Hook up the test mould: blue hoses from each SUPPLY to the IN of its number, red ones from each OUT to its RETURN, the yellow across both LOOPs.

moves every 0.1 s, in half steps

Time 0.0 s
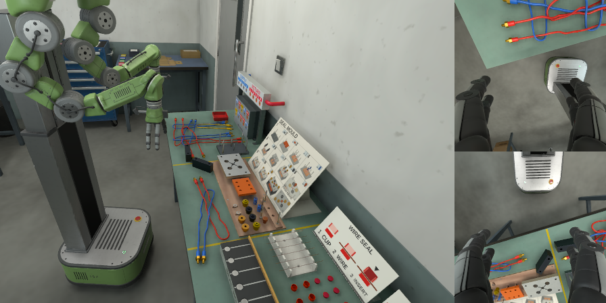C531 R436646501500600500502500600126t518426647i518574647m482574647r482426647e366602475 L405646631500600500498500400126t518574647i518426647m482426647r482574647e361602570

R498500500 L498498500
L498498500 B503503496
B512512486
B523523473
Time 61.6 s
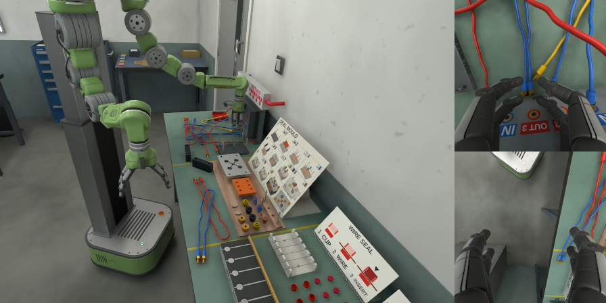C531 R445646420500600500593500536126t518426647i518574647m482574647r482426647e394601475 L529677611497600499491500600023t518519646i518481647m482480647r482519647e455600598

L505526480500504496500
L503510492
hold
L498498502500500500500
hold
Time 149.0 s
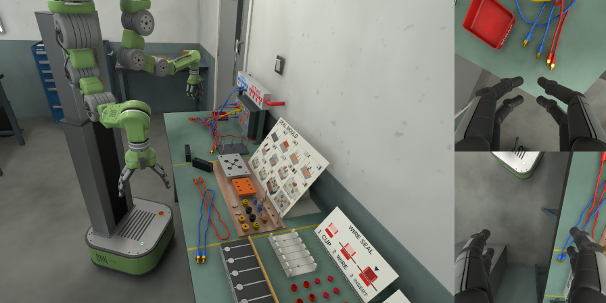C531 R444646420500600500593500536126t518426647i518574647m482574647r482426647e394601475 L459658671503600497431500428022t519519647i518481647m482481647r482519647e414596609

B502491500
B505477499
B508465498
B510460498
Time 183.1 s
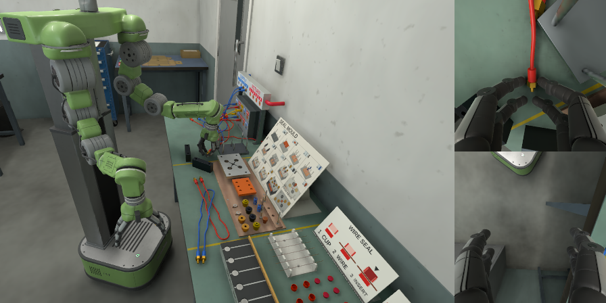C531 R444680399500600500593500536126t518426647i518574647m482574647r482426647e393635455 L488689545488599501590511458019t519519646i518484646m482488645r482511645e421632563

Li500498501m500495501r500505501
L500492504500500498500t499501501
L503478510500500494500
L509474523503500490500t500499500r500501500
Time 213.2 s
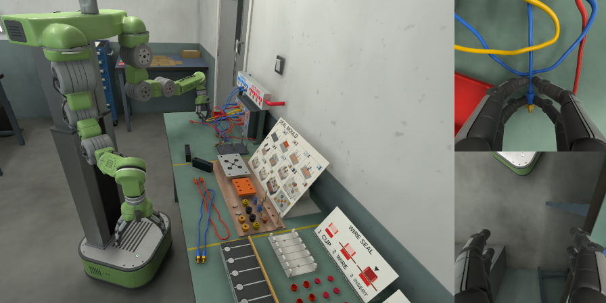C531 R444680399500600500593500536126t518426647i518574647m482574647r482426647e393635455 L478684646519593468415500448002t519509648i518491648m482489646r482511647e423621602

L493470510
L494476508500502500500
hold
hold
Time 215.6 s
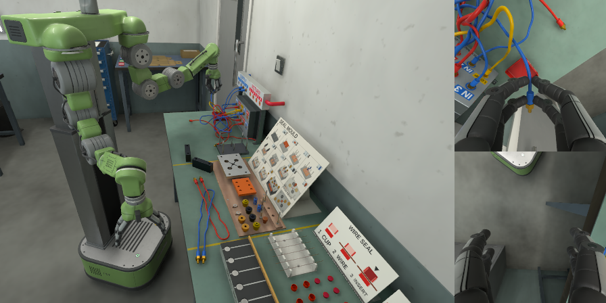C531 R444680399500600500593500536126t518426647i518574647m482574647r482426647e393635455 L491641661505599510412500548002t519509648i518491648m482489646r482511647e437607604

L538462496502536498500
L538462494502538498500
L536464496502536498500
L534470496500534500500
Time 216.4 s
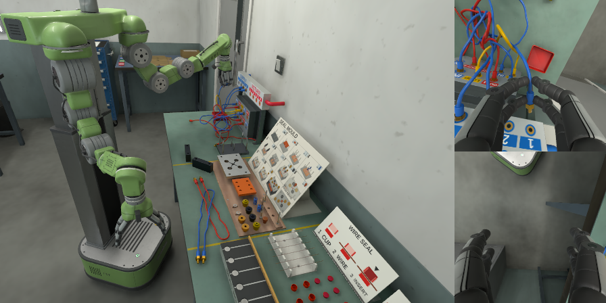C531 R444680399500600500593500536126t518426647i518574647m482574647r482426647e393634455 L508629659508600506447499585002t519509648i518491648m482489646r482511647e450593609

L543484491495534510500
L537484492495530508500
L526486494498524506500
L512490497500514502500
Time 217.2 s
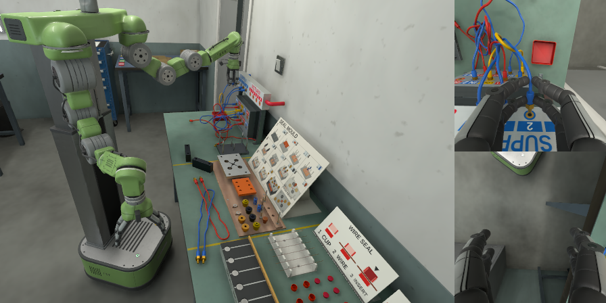C531 R444680399500600500593500536126t518426647i518574647m482574647r482426647e393634455 L519626657500600501473500596002t519509648i518491648m482489646r482511647e459585612

hold
L508500503500504498500
L518506505500506498500
L520508505
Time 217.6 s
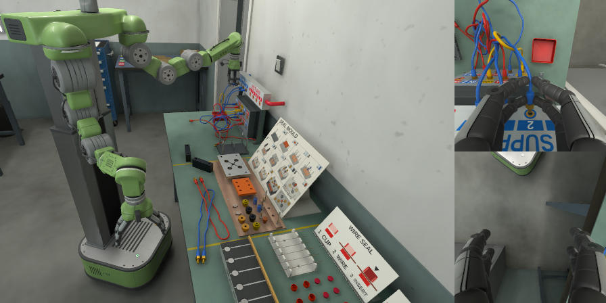C531 R444680399500600500593500536126t518426647i518574647m482574647r482426647e393634455 L521627658501600500475500597002t519509648i518491648m482489646r482511647e461585613

L518506505
L516502505
L516496503
L520496503
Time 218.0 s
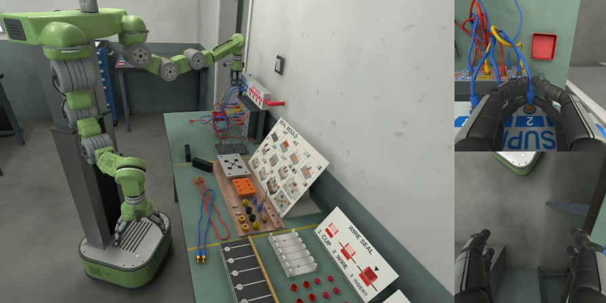C531 R444680399500600500593500536126t518426647i518574647m482574647r482426647e393634455 L525628659501600500475500597002t519509648i518491648m482489646r482511647e464584615

L522496503
L518496503
hold
hold
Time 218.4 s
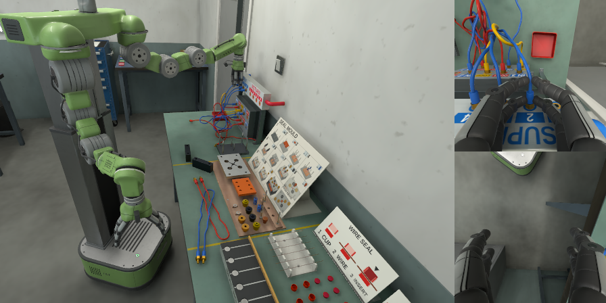C531 R443680399500600500593500536126t518426647i518574647m482574647r482426647e393634455 L526628660500600500475500597002t519509648i518491648m482489646r482511647e466581615

L506498500
L500498498
L496498498
L494498498
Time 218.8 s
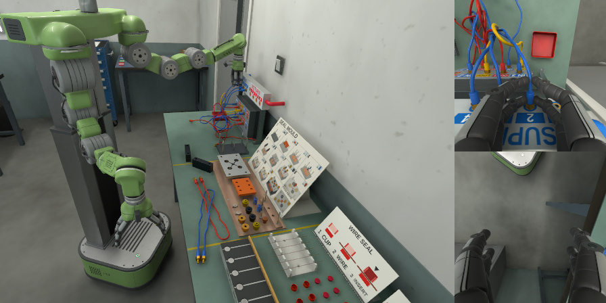C531 R444680399500600500593500536126t518426647i518574647m482574647r482426647e393634455 L526628659501600501475499597002t519509648i518491648m482489646r482511647e465583615

L494498498
hold
hold
L498498498t500472483i500538474m500534479r500464478
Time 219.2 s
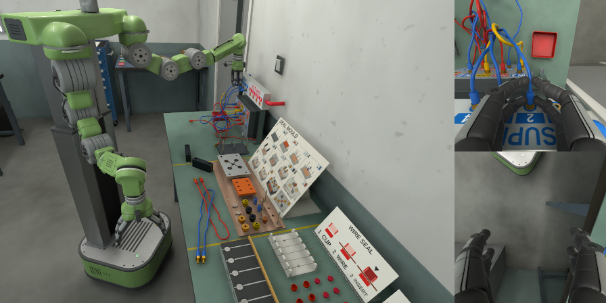C531 R444680399500600500593500536126t518426647i518574647m482574647r482426647e393634455 L526628659501600501475500597002t519509648i518491648m482489646r482511647e464583615

L500498498t500486491i500521487m500519490r500480489
Lt500504497i500498497m500499499r500500498
Lt500510499i500490499m500492501r500508500
Lt500511500i500488500m500490501r500508500
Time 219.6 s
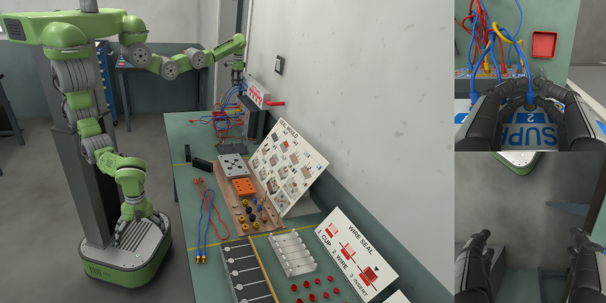C531 R444680399500600500593500536126t518426647i518574647m482574647r482426647e393634455 L526628659501600501475500597011t519514646i518487646m482486646r482515646e464583615

Lm500491501r500508501
Lt500503500i500496500m500496500r500503500
hold
L494496498m500501500r500499500
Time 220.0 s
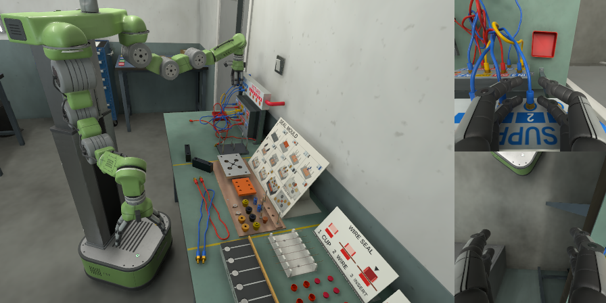C531 R444680399500600500593500536126t518426647i518574647m482574647r482426647e393634455 L526628659501600501476500597024t519520647i518480647m482480647r482520647e464583615

L494496496m500501500r500499500
hold
hold
hold
L486486495
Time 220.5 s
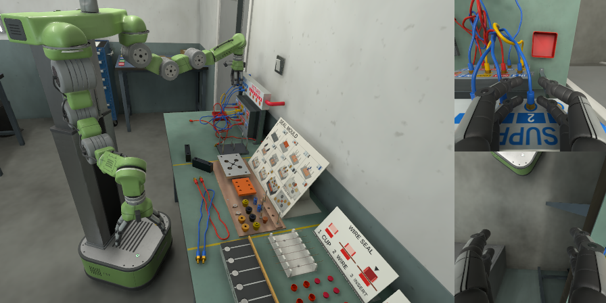C531 R444680399500600500593500536126t518426647i518574647m482574647r482426647e393634455 L526628659501600500475500597023t519520646i518480646m482480647r482520647e464583615

L475474488500498502500
L466470466
L464474442500504502500
L467484422500508502500
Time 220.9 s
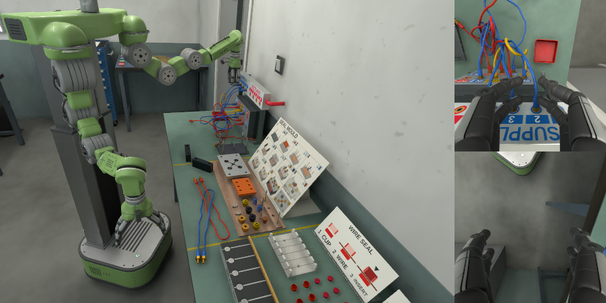C531 R444680399500600500593500536126t518426647i518574647m482574647r482426647e393634455 L521623654501600501475499597023t519520646i518480646m482480647r482520647e459583609

L474494406498512502500
L482504403498514502500
L492512401498514502500
L500518402498512502500
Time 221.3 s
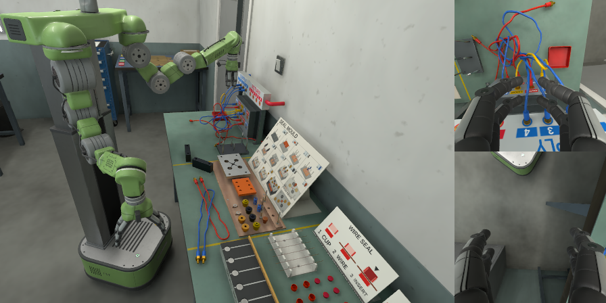C531 R444680399500600500593500536126t518426647i518574647m482574647r482426647e393634455 L516623632500600501485499599023t519520646i518480646m482480647r482520647e452586596

L506522404498512502500e489524451
Re502502498 L508524404498514500500e495528456
L508526406498514500500
L512534413498512502500
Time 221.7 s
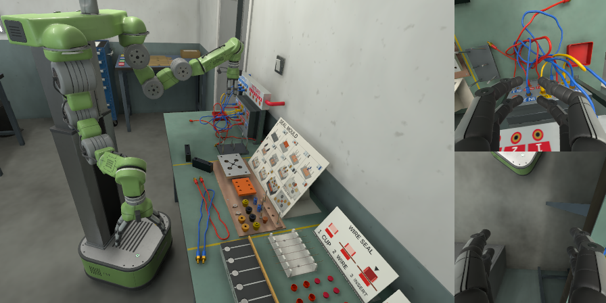C531 R444680399500600500593500536126t518426647i518574647m482574647r482426647e393635455 L518629611500600501495499600023t519520646i518480646m482480647r482520647e449592586

L513548421500510502500
L514554433500508502500
L515554447498506502500
L512542465498504500500
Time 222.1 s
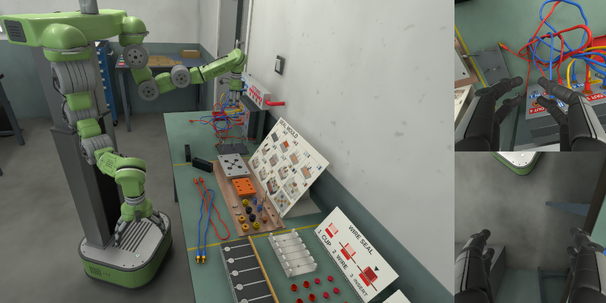C531 R444680399500600500593500536126t518426647i518574647m482574647r482426647e393635455 L522640596499600501501499600023t519520646i518480646m482480647r482520647e451599579

L505528478
L501510490500502500500
hold
hold
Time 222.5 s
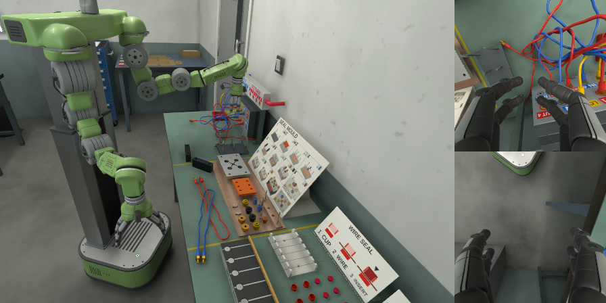C531 R444680399500600500593500536126t518426647i518574647m482574647r482426647e393635455 L523644593498600501503499600023t519520646i518480646m482480647r482520647e451602578

hold
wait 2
L500500502
hold
L500498502
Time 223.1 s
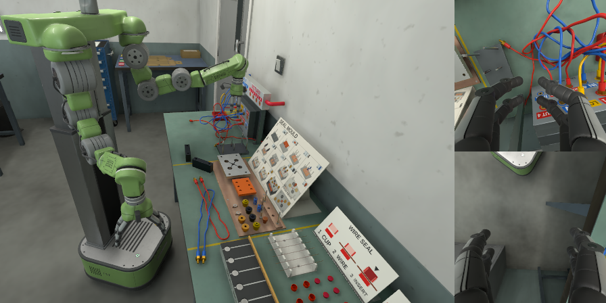C531 R444680399500600500593500536126t518426647i518574647m482574647r482426647e393635455 L523644593498600501503500600023t519520646i518480646m482480647r482520647e451602578

hold
hold
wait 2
L498500498 B499501500
L498500494 B499502500
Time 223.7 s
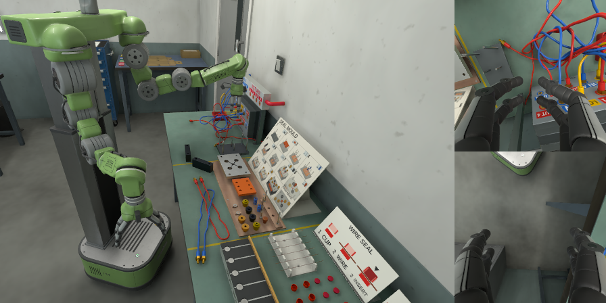C531 R444680399500600500593500536126t518426647i518574647m482574647r482426647e393635455 L523644593498600501503499600023t519520646i518480646m482480647r482520647e451602579

L499498492 B498504500
L501498490 B497505500
L501498488 B496507500
L501498486 B496508500
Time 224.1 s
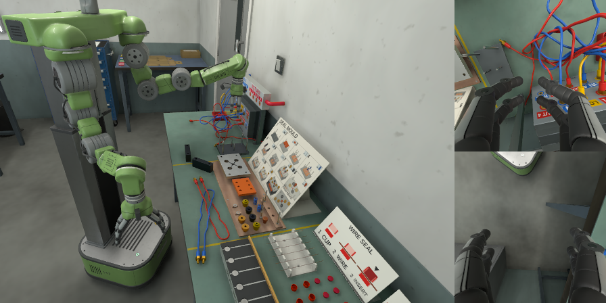C531 R443680401500600500593500536126t518426647i518574647m482574647r482426647e392635457 L523644593498600501503499600023t519520646i518480646m482480647r482520647e451602580

L503500482 B496509500
L503500480 B495510500
L503500478 B495511500
L504498476 B494511500
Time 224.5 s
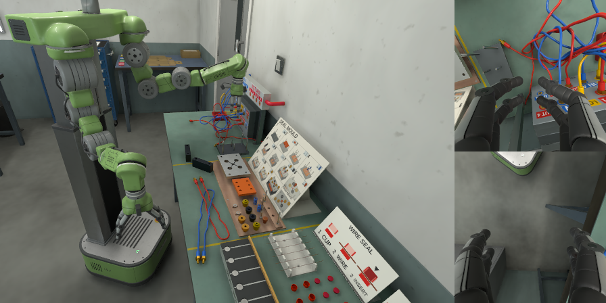C531 R442680405500600500593500536126t518426647i518574647m482574647r482426647e392635462 L523644593498600501503499600023t519520646i518480646m482480647r482520647e450601583

L504498474 B494512500
L504498472 B493513500
L506498470 B493514500
L506500470 B493514500
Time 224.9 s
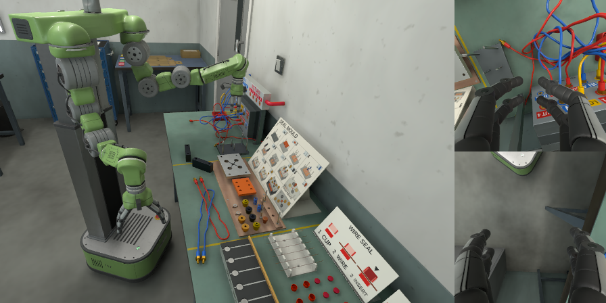C531 R440680412500600500593500536126t518426647i518574647m482574647r482426647e390635468 L523644593498600501503499600023t519520646i518480646m482480647r482520647e450601586

L506498472 B493514500
L506500470 B492514500
L504500468 B492515500
L504498470 B493515500
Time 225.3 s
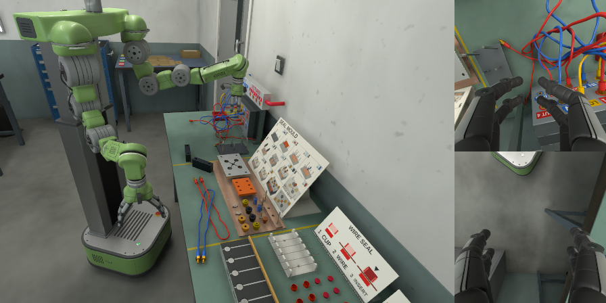C531 R439680419500600500593500536126t518426647i518574647m482574647r482426647e388635475 L523644593498600501503499600023t519520646i518480646m482480647r482520647e449600591

L506496472 B493514500
L506498470 B493514500
L504500470 B493513500
L504498472 B493513500
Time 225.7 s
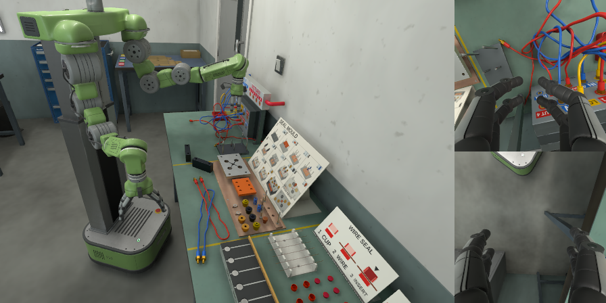C531 R437680426500600500593500536126t518426647i518574647m482574647r482426647e387635482 L524644594498600501503499600023t519520646i518480646m482480647r482520647e449599595

L504498474 B493512500
L504498476 B494512499
L503500478 B495511500
L503500480 B495510500
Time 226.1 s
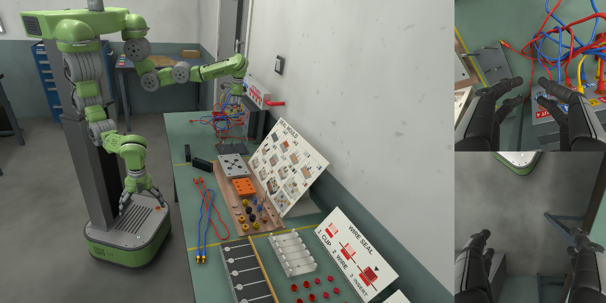C531 R435680432500600500593500536126t518426647i518574647m482574647r482426647e385635488 L523644594498600501503499600023t519520646i518480646m482480647r482520647e449598598

L503500484 B496508500
L501496484 B496507500
L501496486 B497506500
L499498490 B497505500
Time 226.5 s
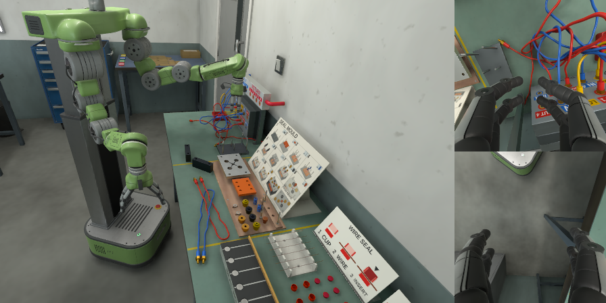C531 R435680435500600500593500536126t518426647i518574647m482574647r482426647e384635491 L524644594498600501503499600023t519520646i518480646m482480647r482520647e449598600

L499500492 B498504500
hold
B500501500
hold
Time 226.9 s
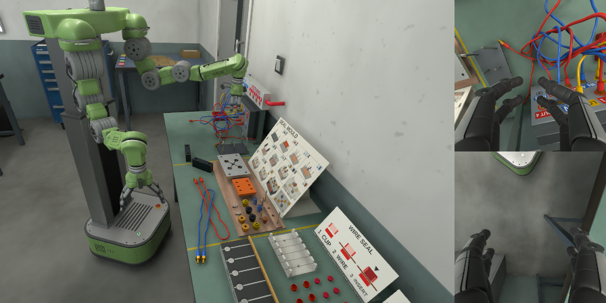C531 R434680437500600500593500536126t518426647i518574647m482574647r482426647e384635492 L523644594498600501503500600023t519520646i518480646m482480647r482520647e449598601

hold
L498498500
hold
hold
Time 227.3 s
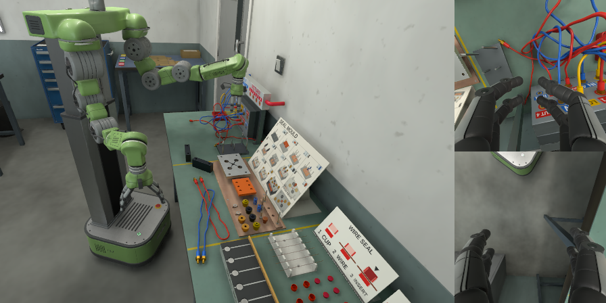C531 R434680437500600500593500536126t518426647i518574647m482574647r482426647e384635493 L524644594498600501503499600023t519520646i518480646m482480647r482520647e449598601

L500514502t500499500i500501500m500502500r500498500
L504530502t500495500i500505500m500505500r500495500
L508550503500502500500
L512566501t499500500i500501500m500501500r500499500
